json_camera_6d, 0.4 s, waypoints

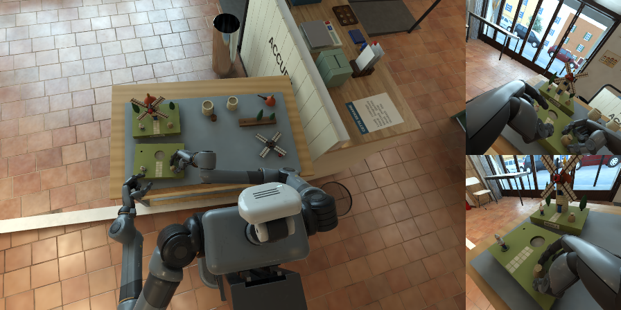R -270 56 1160, -58 62 54, -41 -79 46, 16, tips 17 23 124, 25 66 125, 6 45 63, -14 43 57. L -365 109 1039, 55 -46 69, 75 64 -17, 16, tips 17 -23 123, 26 -69 125, 6 -44 74, -13 -40 66. Base. Camera 1184, 10 -35 -93
{"right": {"position": [-0.270, 0.056, 1.160], "rotation": [-0.707, -0.046, -0.706, -0.410, -0.787, 0.461], "gripper": 0.016, "thumb": [0.017, 0.023, 0.124], "index": [0.025, 0.066, 0.125], "middle": [0.006, 0.045, 0.063], "ring": [-0.014, 0.043, 0.057]}, "left": {"position": [-0.365, 0.109, 1.039], "rotation": [0.365, -0.612, -0.702, 0.748, 0.641, -0.171], "gripper": 0.016, "thumb": [0.017, -0.023, 0.123], "index": [0.026, -0.069, 0.125], "middle": [0.006, -0.044, 0.074], "ring": [-0.013, -0.040, 0.066]}, "base": [0.000, 0.000, 0.000]}

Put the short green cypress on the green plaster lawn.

{"right": {"position": [-0.245, 0.027, 1.129], "rotation": [-0.706, -0.046, -0.706, -0.410, -0.787, 0.461], "gripper": 0.024, "thumb": [0.017, 0.019, 0.124], "index": [0.026, 0.073, 0.125], "middle": [0.006, 0.044, 0.074], "ring": [-0.013, 0.040, 0.066]}, "left": {"position": [-0.365, 0.109, 1.039], "rotation": [0.365, -0.612, -0.702, 0.748, 0.641, -0.171], "gripper": 0.016, "thumb": [0.017, -0.023, 0.123], "index": [0.026, -0.069, 0.125], "middle": [0.006, -0.044, 0.075], "ring": [-0.013, -0.040, 0.067]}, "base": [0.000, 0.000, 0.000]}
